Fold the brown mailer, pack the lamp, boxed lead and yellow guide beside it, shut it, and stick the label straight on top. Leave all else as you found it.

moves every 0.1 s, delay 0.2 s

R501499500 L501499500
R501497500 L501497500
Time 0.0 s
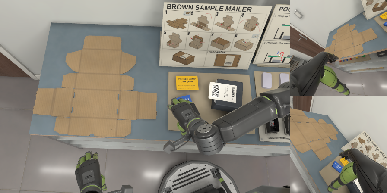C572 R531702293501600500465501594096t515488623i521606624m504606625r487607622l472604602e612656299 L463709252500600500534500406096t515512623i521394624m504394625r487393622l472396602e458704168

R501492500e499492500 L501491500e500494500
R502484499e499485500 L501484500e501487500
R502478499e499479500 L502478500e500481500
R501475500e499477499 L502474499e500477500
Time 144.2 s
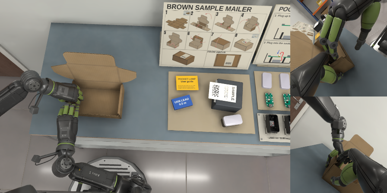C572 R425730306497579562496438579058t515510624i521583626m504584625r487584621l473586609e495737232 L425745324497600500400497509006t515463623i521443624m504442624r488443621l473443609e347694281

hold
R501504500
R501508501
R501508501
R500505500
R501505499
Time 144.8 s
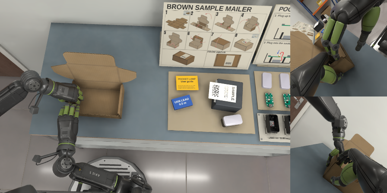C572 R425732307497579562496438579058t515510624i521583626m504584625r487584621l473586609e495737231 L425745324497600500400497509005t516463623i521443624m504442624r488443621l473443609e347694281

R501506499
R501507500
R502507501i500496500
R502506501
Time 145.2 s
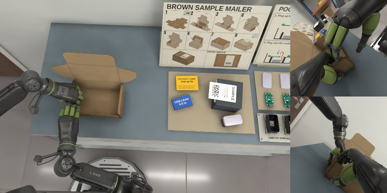C572 R425734307497578562496438578060t515510624i521586625m504584625r487584621l473586609e496737231 L425745324497600500400497509006t516463623i521443624m504442624r488443621l473443609e347694281

Ri499493500
Ri499492500
R502505500i499491500
Ri499490500
Ri499489500
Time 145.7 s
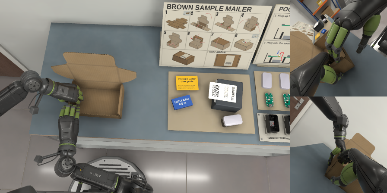C572 R425735307497577563496437577061t515510624i521588625m504584625r487584621l473586609e496737231 L425745324497600500400497509005t515463623i521443624m504442624r488443621l473443609e347694281

Ri499488500 Lt501494498i500503499
R502500500i499487500 L501501498t500498500i500501500m500501500r500501500
R502496500i499486500 L503501498t500501500i500499500m500499500r500499500l500499500
R502497500i499487500 L504500498t500501500i500498500m500498500r500498500l500498500
L504499498
hold
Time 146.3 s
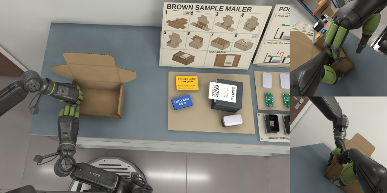C572 R425734307497578563496437578059t515510624i521584625m504584625r487584621l473586609e496737231 L425745324497600500400497509007t515465624i521443624m504442624r488443621l473443609e347694281

hold
R502503498 L502499499
R502505499i499493500 Lt501497499
R502507499 Lt501496499
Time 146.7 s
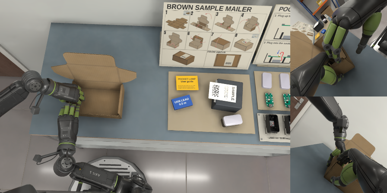C572 R425733307497578562496438578057t515510624i521581626m504584625r487584621l473586609e496737231 L426745324497600500400497509012t515467624i521441624m504440624r488441621l473441609e347695281

R502509499i500493500
Lt501495498i500501500
Ri500492499
Lt502494498
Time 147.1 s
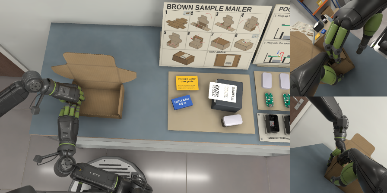C572 R425734307496577563496437577058t515510624i520584626m504584625r487584621l473586609e496737231 L426745324497600500400497509012t515468624i521441624m504440624r488441621l473441609e347695281

hold
Ri500490500 Lt502493498
hold
Lt501499501i500497501m500502502r500504500l500504500
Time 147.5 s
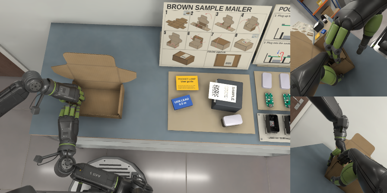C572 R425734307497577563496437577059t515510624i520585625m504584625r487584621l473586609e496737231 L426745324497600500400497509012t515467623i521441624m504440624r488441621l473441609e347695281

L500499500t500502501
L499499500m500503501r500502500l500505500
Ri500489500 L498500500m500506500r500499500
L497500500m500506500r500498500l499500500
Ri500489500 Lm500506500l500499500
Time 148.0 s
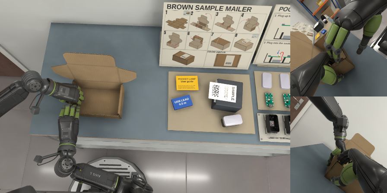C572 R425734307497577563496437577059t515510624i521585625m504584625r487584621l473586609e496737231 L426745324497600500400497509014t515469624i521438625m504442626r487443622l473445609e347695281

Lt501485496i499507498m501504497r500502499l500500499
Lt503472489i499514495m501508494r500504499l501502499
Ri500488499 Lt504465483i499518492m501511493r501505498
Lt504469484i499514494m501513493
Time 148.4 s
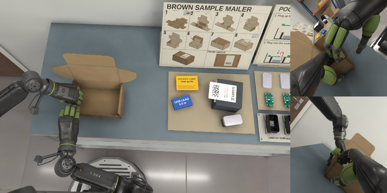C572 R425734307497577563496437577059t515510624i521584625m504584625r487584621l473586609e496737231 L425745324497600500400497509009t515466624i521440625m503445627r487442622l472445609e347695281

Li499514494m501514493r501504498
hold
Ri499488500
Lr500503499
hold
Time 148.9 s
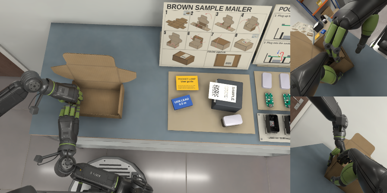C572 R425734307497577563496437577058t515510624i522584625m504584625r487584621l473586609e496737231 L425745324497600500400497509003t515462623i520444624m503444626r488444621l472444609e347695281

L500499500
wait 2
L500499501
R502506502 L500499502 B498500500
R502506505 L501499505 B495500500
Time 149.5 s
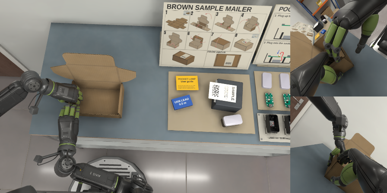C572 R425734307496577563496437577058t515510624i521584626m504584625r487584621l473586609e496737231 L425745324497600500400497509003t515462623i520444624m503444626r488443621l472445609e347695281

R503506508i499488499 L501499508 B493500500
R503506510 L501499511 B490500500
R503506512e500498510 L501499513 B488500500
R503507513 L500499514 B487500500
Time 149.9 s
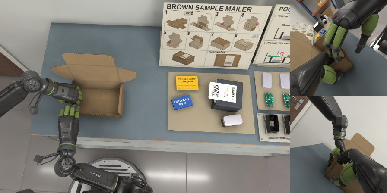C572 R425734307496577563496436577058t515510624i521583626m504584625r487584621l473586609e496737230 L425745324497600500400497509003t515462623i520444624m503444626r488444621l472445609e348695280

R503506514 L501499514 B486500500
R503506513i500488499 L501499514 B486500500
R503506511 L501499512 B488500500
R502506510 L500499510 B490500500
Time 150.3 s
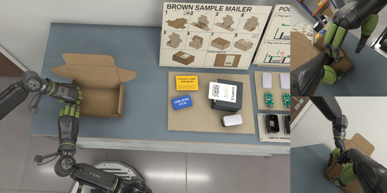C572 R425734307496577563496437577058t515510624i521583625m504584625r487584621l473586609e495736228 L425745324497600500400497509003t515462623i520444624m503444626r488444621l473445609e351694276

R502506508 L501499507 B492500500
R502506504 L501499504 B495500500
R502506501
Ri499487499 L501499500t503470486i500515494m502513494r500504498
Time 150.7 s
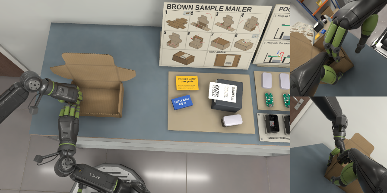C572 R425734307497577563496437577058t515510624i521584625m504584625r487584621l473586609e495736226 L425745324497600500400497509003t515462623i520444624m503444626r488444621l472445609e353694274

hold
hold
hold
R501492499499500500500 L501499499500500500500
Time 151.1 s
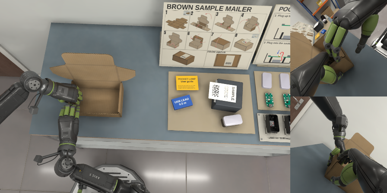C572 R425734307496577563496437577058t515510624i521584625m504584625r487584621l473586609e495736226 L425745324497600500400497509003t515462623i521444624m503444626r487444621l473445609e354694274

R504485498498500500500
R522484493i499492500
R541486488498500500500i500507501
R548488487497497499500i500511501e543499493
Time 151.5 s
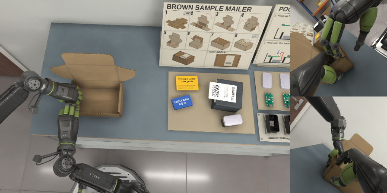C572 R426730307496578562496438578053t515510624i521572624m504584625r487584621l473586609e494736226 L425745324497600499400497509003t516462623i521444624m504444626r487444620l473445609e354694274

R548487491496493497500i501510500e550494500
R546486497493487495500e558486512
R544485500490481493500e565476523
R542484502489478492500e568465526
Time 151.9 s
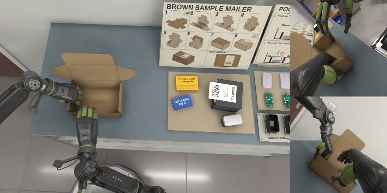C572 R447725302494582557487442581058t515510624i521582625m504584625r487584621l473586609e512735223 L425745324497600500400497509003t516462623i521444624m504444626r487445620l473446609e354694274

R540484503489478492500e567454524
R539485504488478492500e563446519
R539486506488478492500
R540487508488478492500
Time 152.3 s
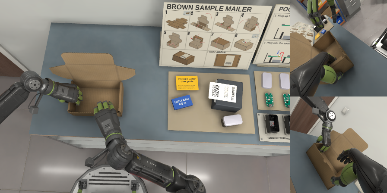C572 R465719302489591541454459579058t515510624i521583625m504584625r487584621l473586609e541720233 L425745324497600500400497509003t516462623i521444624m504444626r487445620l473446609e354694274

R540489510487478492500
R540490512487478492500
R539490513488478493500
R537491513488477493500
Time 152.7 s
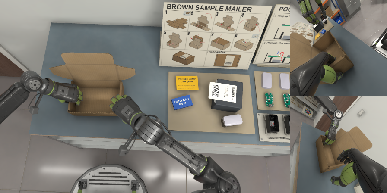C572 R483715305492598520425481563058t515510624i521583625m504584625r487584621l473586609e562695237 L425745324497600500400497509003t516462623i521444624m504445626r487445620l473446609e354694274

R534491512488477493500
R521493507492484495500
R507497501 Lt501470485i499516493m501511495r501502499l499501500
hold
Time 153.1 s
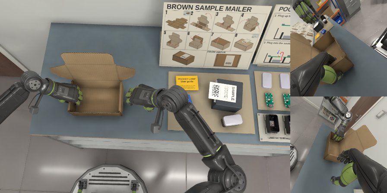C572 R499711311499600501407498537058t515510624i521583625m504584625r487584621l473586609e564686244 L425745324497600500400497509003t516462623i521444624m504445626r487445620l473446609e354694274

hold
Ll501502500
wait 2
R498499499
hold
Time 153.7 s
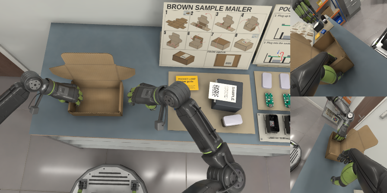C572 R500711310500600500406500535058t515510624i521583625m504584625r487584621l473586609e563685245 L425745324497600500400497509003t516463623i524444624m504445626r488445620l473447609e354694274

hold
hold
L500501499500499502500
L500503499501497504500
L501505499501497505500
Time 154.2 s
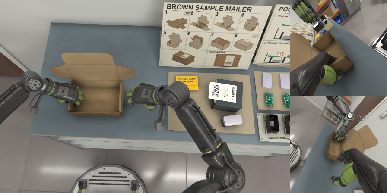C572 R499711310500600500406500535058t515510624i521583625m504584625r487584621l473586609e563685245 L425745324497600500400497509003t516463623i524444624m504445626r488445620l473447609e354694274

L501507499500497505500
R499499500 L501509499500497505500t501469484i496515492r500501500l502501499
L501511499500497505500
Lt504466483i498512495m501510495l499500500
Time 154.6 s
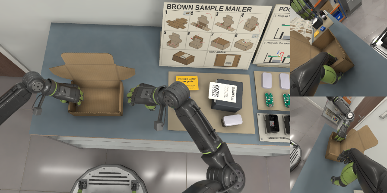C572 R499711310500600500406500535058t515510624i521583625m504584625r487584621l473586609e563685246 L425745324491600501401491505003t516464624i524445624m504445626r488445620l473447609e354693274

L499510500
hold
hold
L500509499t502474489i498509496m500508496
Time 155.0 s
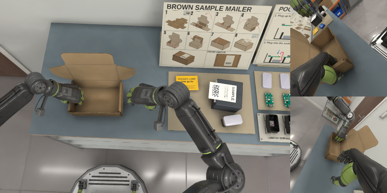C572 R499711310500600500406500535058t515510624i521583625m504584625r487584621l473586609e563685246 L426746324487599501401487502004t516464624i521446623m505446625r488445620l473447609e355692275

L501508499t501491497i499503499m500503499
L501505499499500497500t500501500i500499500m500499500r500499500l500499500
L501502500500500494500t500502500i501496500m500496500r500496500l500496500
L501497499500500493500t500502499i501495500m500495500r500495500l500495500
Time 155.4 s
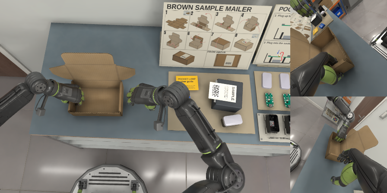C572 R499711310500600500406500535058t515510624i521583625m504584625r487584621l473586609e563685246 L426746324487599501401487502005t516466624i521447623m505446625r488445620l472447609e355692275

L501491499500500494500t500501499
L499493498
hold
Lt499499501i499494502m499500500r499500501l500497500
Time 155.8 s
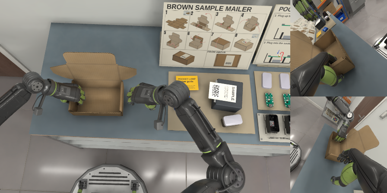C572 R499711311500600500406500535058t515510624i521583625m504584625r487584621l473586609e563685246 L427745324496600500400496503014t516470623i522441623m505441625r488441620l473442609e354694274

Lt499495500i499497502m499501500r499503501l500499500
Lt500489498i499501500m500503499
Lt501487496i499505498m500504498
Lt500494498i500502499m500502499
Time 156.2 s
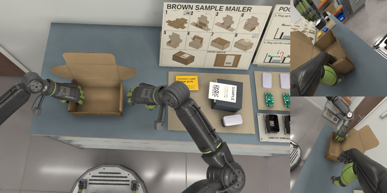C572 R499711310500600500406500535058t515510624i521583625m504584625r487584621l473586609e563685246 L426745324496600500400496503015t515469624i521437625m504440626r487441621l473440609e353694273

Lt500499500m500502500l500502500
L499498499t500502501i500498501
L499498498t500502501m500502500
hold
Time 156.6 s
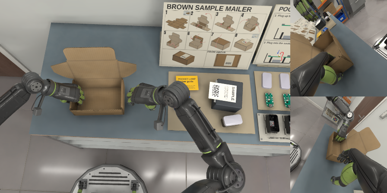C572 R499711310500600500406500535058t515510624i521583625m504584625r487584621l473586609e563685246 L427745324496600500400496503008t515464623i521440624m504442625r487442622l473442609e353694273

Ll500501500
L499499499
Lt500501501i500499501
L500500499t500501500
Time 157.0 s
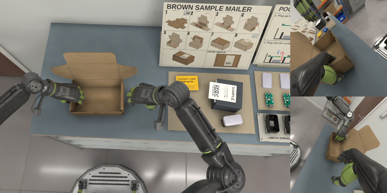C572 R499711310500600500406500535058t515510624i521583625m504584625r487584621l473586609e563685246 L426744324496600500400496503010t515466624i521439624m504442625r487443621l473443609e353694273

L501501499t500499500i500501500m500501500l500499500
L501501499t500501499i500499499m500498500r500498500l500497500
L501501499t500503500i500496500m500495500r500495500l500495500
L501500499t500504500i500496500m500495500r500494500l500495500
